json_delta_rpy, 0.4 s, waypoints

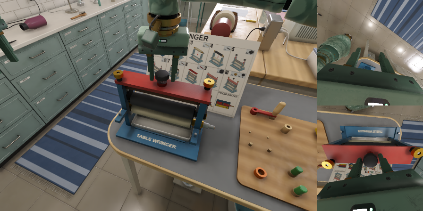R 532 41 256, 1 0 -100, -3 100 0, 47. L 496 464 286, 0 1 -100, 100 5 0, 54. Base. Head 7 45. Camera 179 10 499, 70 8 -71, 12 -99 0

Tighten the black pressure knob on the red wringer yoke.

{"right": {"position": {"x": 0.2, "y": -0.2, "z": -0.3}, "rotation": {"roll": 0.3, "pitch": 0.1, "yaw": -34.2}, "grip": 0.33}, "left": {"position": {"x": 0.3, "y": 0.0, "z": -0.1}, "rotation": {"roll": 0.2, "pitch": 0.0, "yaw": -0.1}}, "base": {"forward": 0.0, "left": -0.2, "turn_left": -0.1}, "head": {"pan": 0.8, "tilt": 0.2}}
